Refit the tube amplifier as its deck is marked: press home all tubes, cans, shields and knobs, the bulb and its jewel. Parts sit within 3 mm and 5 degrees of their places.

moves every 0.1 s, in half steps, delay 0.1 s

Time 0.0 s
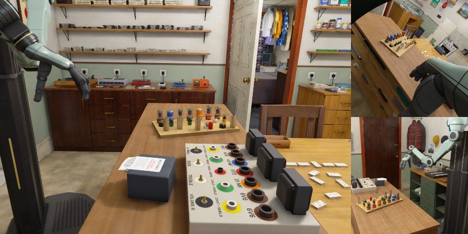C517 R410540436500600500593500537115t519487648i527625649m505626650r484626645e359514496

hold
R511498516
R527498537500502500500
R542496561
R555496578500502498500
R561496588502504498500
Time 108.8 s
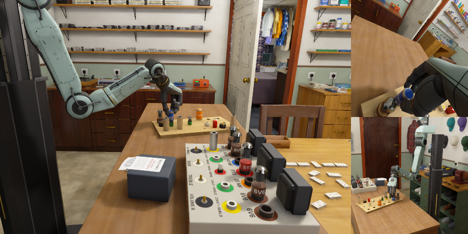C517 R495579538503600505562494578027t519532649i531578650m508578650r487548580e406557478

Rt501513497i500497499m500499499r500500497
Rt501515496i499494498m500497498r500500496
Rt501512497m500495498
Ri499493498m500494498r500500497
Rr500500497
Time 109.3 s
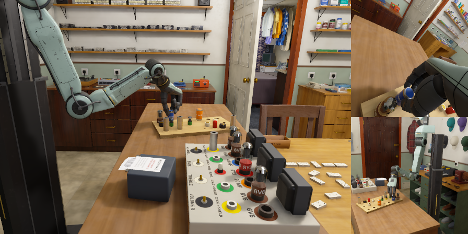C517 R495579538503600504562494578024t520535648i531578650m508578650r487549576e406557478

Rt501512497r500500497
Rr500501497
Rt501513497i499493498r500501497
R498500502r500501497
Rr500501497
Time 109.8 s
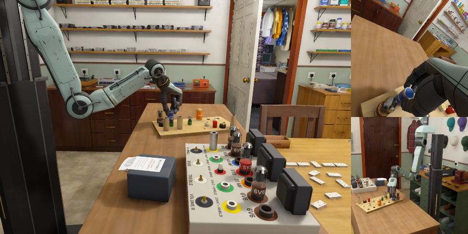C517 R495579538503600504562494578024t519535648i531578650m508577650r487549571e406557478

hold
hold
R500472498r500501499
R504444492
R513428472
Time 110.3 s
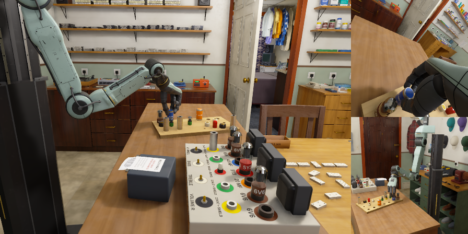C517 R495577538503600504562494578024t519535648i531578650m508577650r487551568e406557479

R522426447498502500500
R532432427498504500500
R535444417500504502500
R539452411500504502500
R541458407
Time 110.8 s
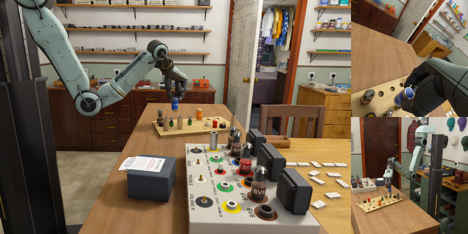C517 R502558523504600504564494576024t519535648i531578650m508577650r487551568e417554477

R541464405498504500500
R541468405
R541472405500504500500
R541476403500504500500
R543478403498504500500
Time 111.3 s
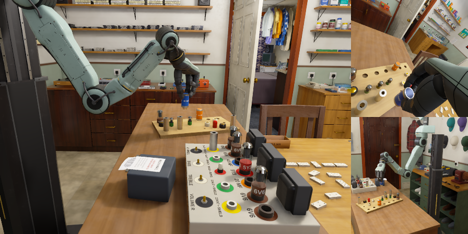C517 R513549497504600505567494574024t519535648i531578650m508577650r487551568e429549468

R543480403498504500500
R541482403498504500500
R541484403498504500500
R543486403500504500500
R543490401500504500500
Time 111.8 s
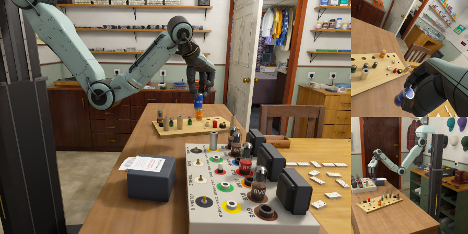C517 R525543470503600504569495572024t519535648i531578650m508577650r487551568e440541456

R541492401500504498500
R541492403498504498500
R543494403498504500500
R543498403498506500500
R543504401
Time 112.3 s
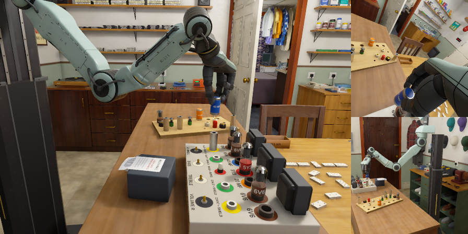C517 R537541442503600504571495570024t519535648i531578650m508577650r487551568e449531442

R543508401500504498500
R541516407500506498500
R537526413t502513497i499492498m499494497
R528550435498504498500
R519574459
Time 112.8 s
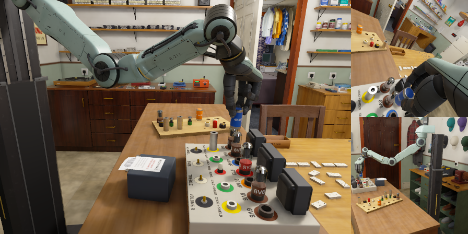C517 R548545416503600505574495567024t519535648i531578650m508577649r487551568e455516428

R509578484
R504560498
R500536502
hold
hold
